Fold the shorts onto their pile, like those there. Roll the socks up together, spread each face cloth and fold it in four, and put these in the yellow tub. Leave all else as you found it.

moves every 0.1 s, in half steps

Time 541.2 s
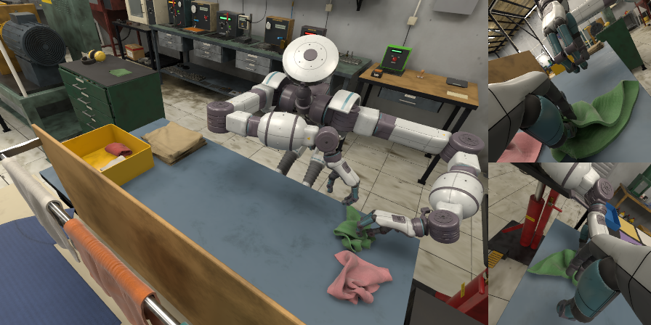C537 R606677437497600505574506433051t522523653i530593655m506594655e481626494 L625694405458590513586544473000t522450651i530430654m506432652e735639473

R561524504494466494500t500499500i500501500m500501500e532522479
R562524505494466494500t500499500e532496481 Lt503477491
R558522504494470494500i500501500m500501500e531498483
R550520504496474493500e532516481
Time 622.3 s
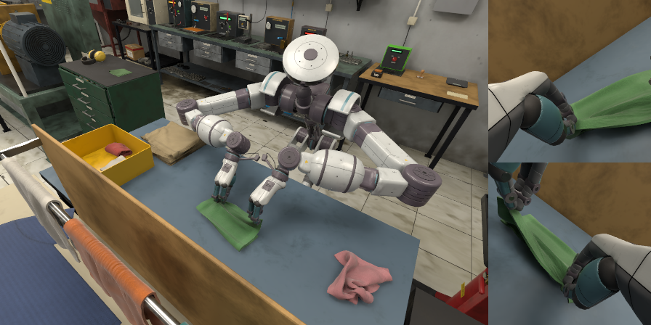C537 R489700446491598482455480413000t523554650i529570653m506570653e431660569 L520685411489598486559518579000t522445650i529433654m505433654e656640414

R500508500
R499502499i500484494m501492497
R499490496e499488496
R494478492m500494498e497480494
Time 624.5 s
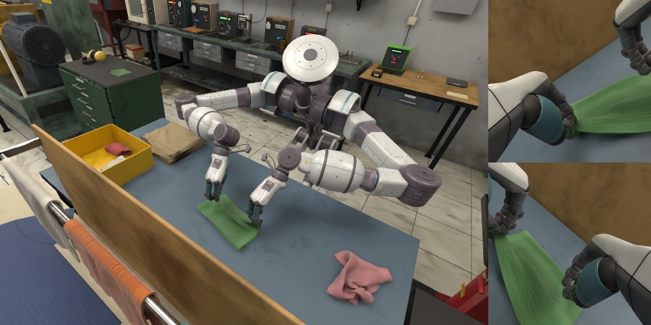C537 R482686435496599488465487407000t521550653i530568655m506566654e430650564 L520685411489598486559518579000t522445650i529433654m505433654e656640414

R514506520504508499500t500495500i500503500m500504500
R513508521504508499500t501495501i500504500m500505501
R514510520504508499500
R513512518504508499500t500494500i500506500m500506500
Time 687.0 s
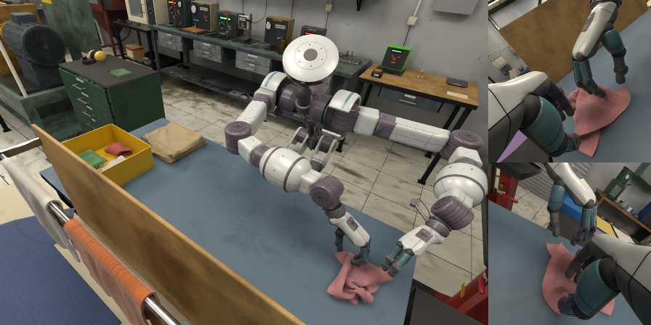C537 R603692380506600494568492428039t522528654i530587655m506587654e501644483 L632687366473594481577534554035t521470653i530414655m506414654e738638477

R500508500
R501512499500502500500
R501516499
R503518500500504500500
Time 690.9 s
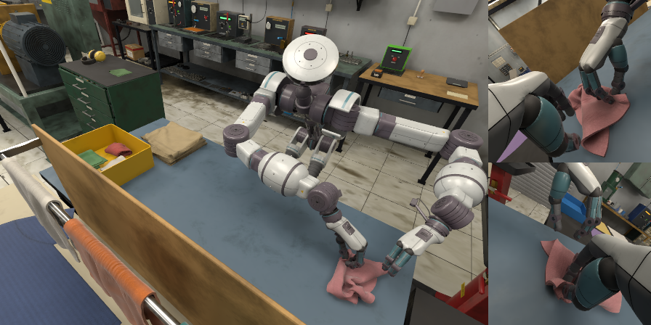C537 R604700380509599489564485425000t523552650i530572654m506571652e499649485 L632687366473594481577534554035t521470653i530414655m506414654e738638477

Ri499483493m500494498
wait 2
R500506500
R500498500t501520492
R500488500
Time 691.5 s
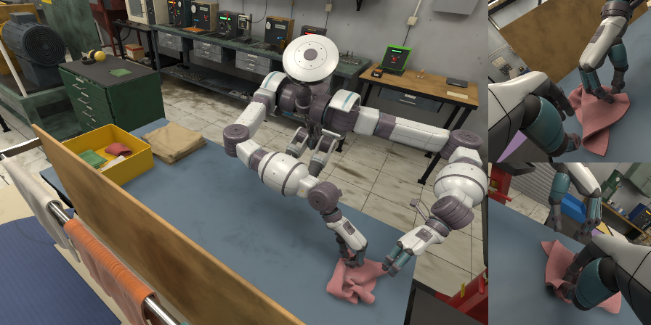C537 R604699380509599489564486425000t523552651i531572654m506570652e499649484 L632687366473594481577534555035t521470653i530414655m506414654e738638477

R500476500m500495499
R499468501504504501500i498482493
R500464503506508503500m501495498
R501462504507516504500t501521491i499481493m501495498
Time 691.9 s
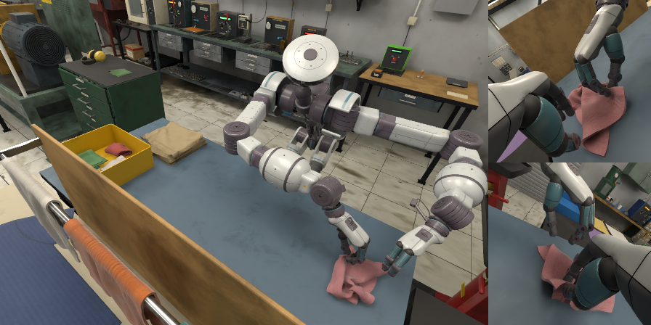C537 R603693380508599491562489422000t522552651i529572654m506569652e499645484 L632687366473594481577534555035t521470653i530414655m506414654e738638477

R500464506510522507500e513448493
R500468506511526508500t502521491e515444493
R500472506511526508500m500495498
R501480507510520507500t502522491
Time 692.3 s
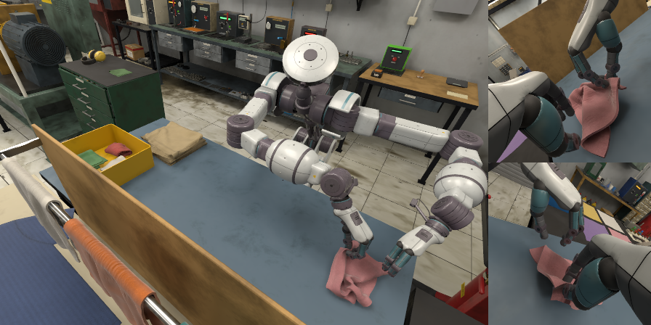C537 R603687382502600498547498412000t523551651i530571654m506568652e502635482 L632687366473594481577534555035t521470653i530414655m506414654e738639477

R500486503506514506500
R499494501503508503500i499481493m501494498
hold
Rt502523490
Ri499481492m500494497
hold
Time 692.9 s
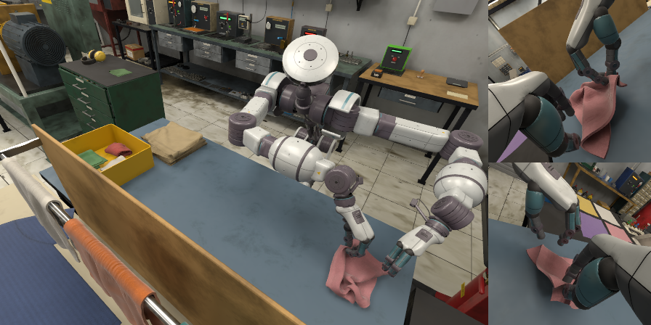C537 R603686382500600500543500410000t522551651i530571655m506568653e504632482 L632687366473594481577534555035t521470653i530414655m506414654e738639477

L500500506497500503500t500499500i500501500m500501500
L502502513496498507500
L502504521492496511500m499500500
L502506530489496514500t500496499i500503499m500501500
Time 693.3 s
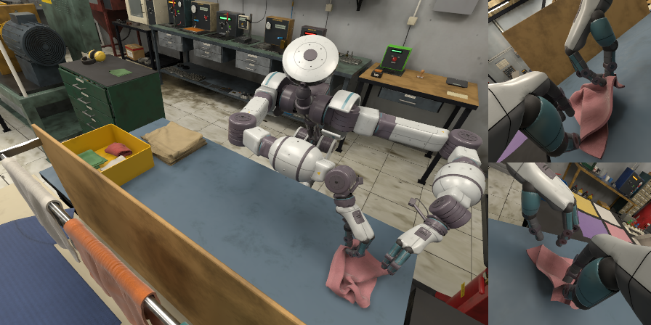C537 R603686382500600500543500410000t522551651i529571655m506568653e504632482 L632687367470593479575537554034t521469653i530415655m506414654e739639481

L502508530487496518500t500499500i500502500
L502512524487496518500t500499500i500501500
L502520516490498516500t500495499i500503499m500501499
L501528507492500511500t500499500i500501500m500502500
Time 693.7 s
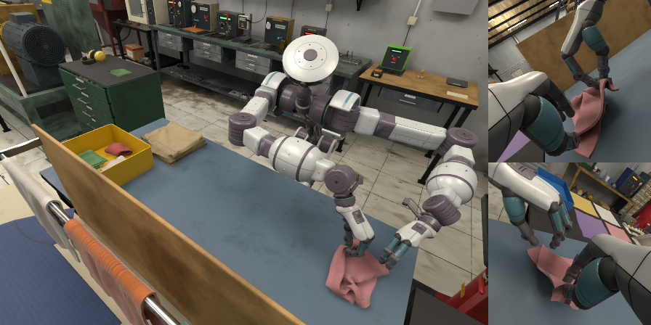C537 R603686382500600500543500410000t522551651i529571655m506568653e504632482 L632688372460587470569550553031t522467653i530417654m506415654e743643489

L501530501493500510500t500498500i500502500m500501500
L500530500494500509500t500502501i500499501m500499501
L497522500496500507500m500499500
L496512499494500506500t500497500i500502500m500501500
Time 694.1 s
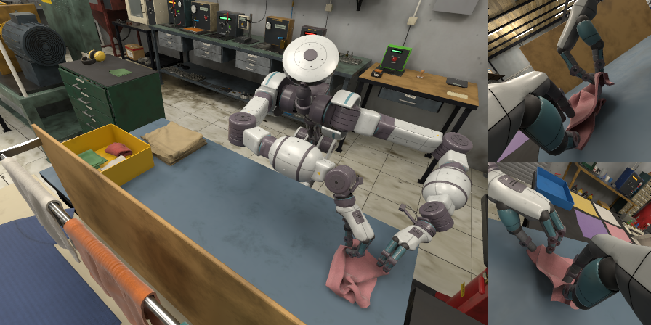C537 R603686382500600500543500410000t522551651i529571655m506568653e504632482 L632694373454582466565557550029t521466653i530418655m506416654e743650491

L491504494496500504500t500499500i500501500
L487502490496500504500t500499500i500501500m499500500
L483502486496500504500t500501500i500499500m500502500
L483502486
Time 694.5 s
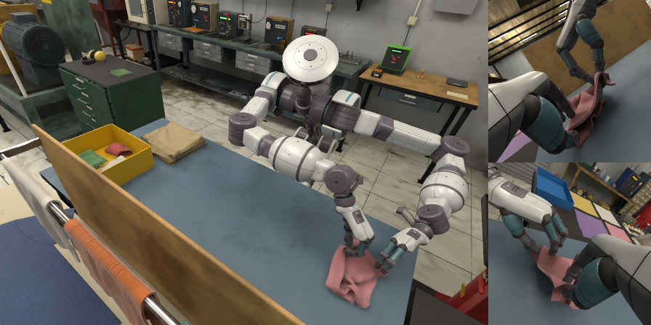C537 R603686382500600500543500410000t522551651i529571655m506568653e504632482 L630695371452580463563560549026t522464653i530419655m506417654e742654490

L484500487i500501500m500499500
L489500492499500501500i500501500m500501500
L493500493i501500500
L497502497i500499500
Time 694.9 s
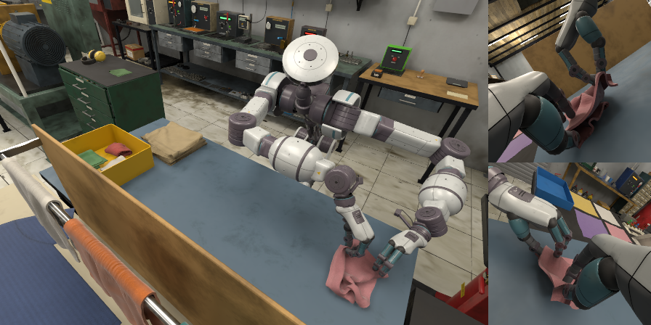C537 R603686382500600500543500410000t522551651i529571655m506568653e504632482 L627695369451579463563562548025t522465653i530420655m506419654e741655487

hold
hold
hold
L501498501m500499500
L501496501501500499500t500496499i500503499m500501500
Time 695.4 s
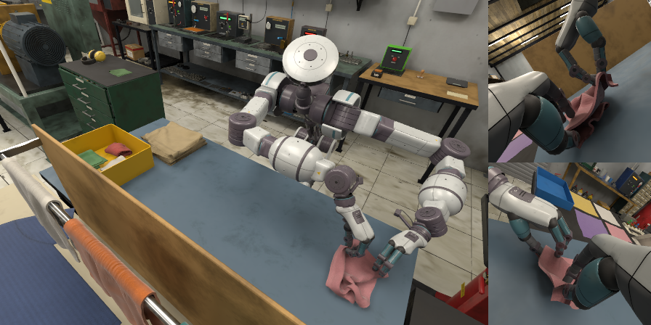C537 R603686382500600500543500410000t522551651i529571655m506568653e504632482 L627695369451579463562562548026t522465653i530419655m506419654e741655487

L501494501t500499500i500501500
L501494501t500497500i500504500m500504500
L503496503501500499500t500498501m500504501
Lt500497500i500504500m500504500
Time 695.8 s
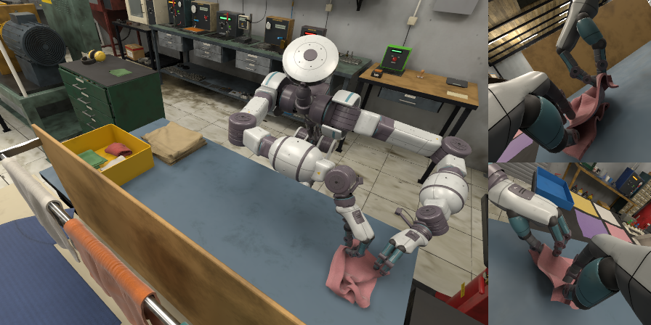C537 R603686382500600500543500410000t522551651i529571655m506568653e504632482 L627694369452580463563560549018t522461653i530423654m506423655e741653487

L503498503501500499500t500496500i500504500m500505500
L504500501503500497500t500496500i500504500m500505500
Lt500496500i500504500m500503500
Lt500494498i500504499m500502499
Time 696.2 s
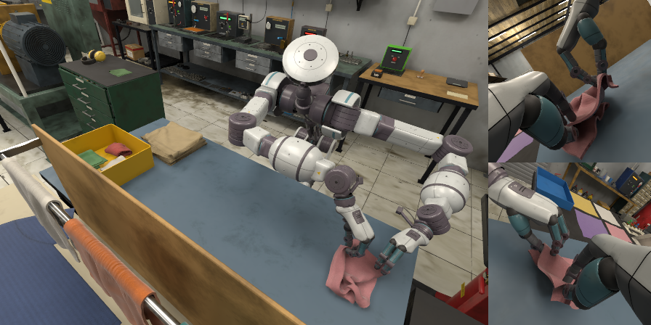C537 R603686382500600500543500410000t522551651i529571655m506568653e504632482 L628694370453581464564559549010t522457653i530427655m506428655e741651487

Lt499500500i500501500m500501500
Lt500498500i500501500m500501500
Lt501490497i500507498m500504499
Lt502479493i500514495m500507497
Lt503475490i500517493m500509496
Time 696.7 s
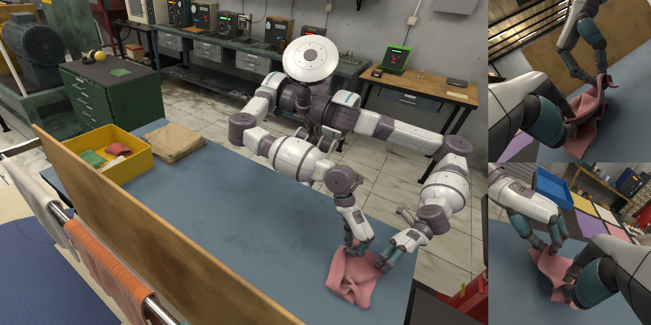C537 R603686382500600500543500410000t522551651i529571655m506568653e504632482 L628694370453581464564559549000t522451652i530431654m506432653e741651487

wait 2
Lt502476490i498517493m501505498
hold
Li498518493
Lm500505498
hold
Lm500506498
R500498500 L500494500501502499500t502475489i498519492
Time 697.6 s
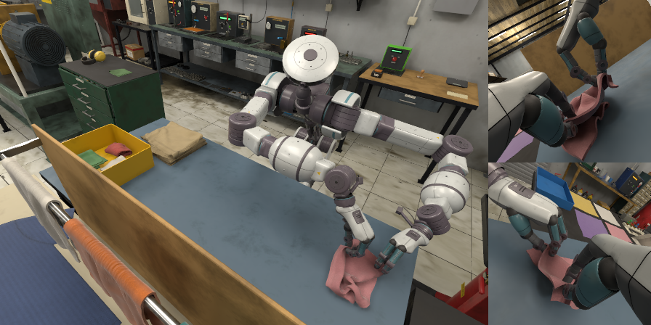C537 R603686382500600500543500410000t522551651i529571655m506568653e504632482 L628694370453581464564559549000t523450652i531431654m506435653e741651487

R500496503 L500486500506504494500
R499490504 L500474497508508489500
R496484507 L500464494510510484500
R494478509500502500500 L501458493511510483500
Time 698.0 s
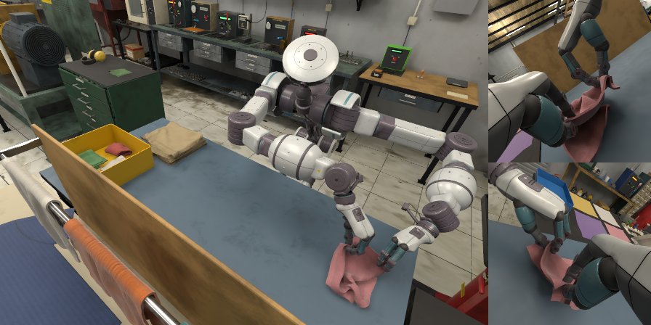C537 R603683383500600500543500410000t522551651i529571655m506568653e503631482 L628688369458586471571551549000t522450652i531431654m506436653e741646484

R496476513500504500500 L504454493513508482500
R496472516500512500500 L508450494513506484500
R495468520500520500500 L510450496511504486500
R495466520501526501500e497458506 L511454497508504489500
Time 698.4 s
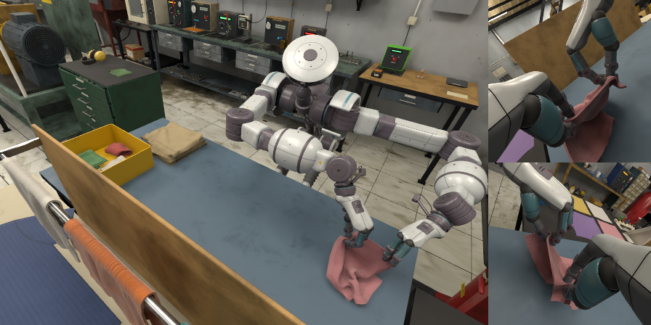C537 R602679386500600500536500407000t522551651i529571655m506568653e501628483 L630680369465591479577541549000t522451652i531431654m506436653e739641480

R496468521501528501500e501458504 L513462496506502489500e493498490
R496474516501526501500e501466504 L513470496504502493500
R499484513500520500500i500480492e500480503 L510480499
R496488507500514500500e501484501 L508486497500500497500
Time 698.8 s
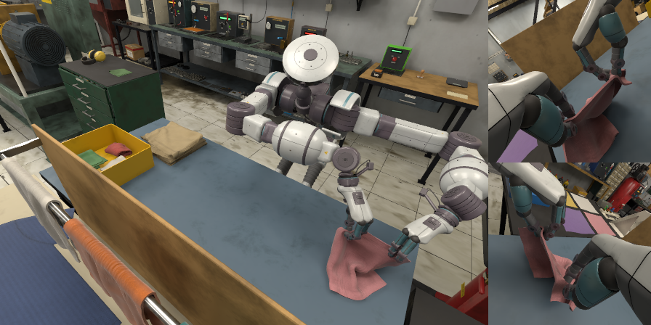C537 R601673389500600500519500402000t522551651i530571655m506568653e501621484 L632674369469594483580535549000t522451652i531431654m506436653e738640478

hold
hold
L503500497500500500500
hold
hold
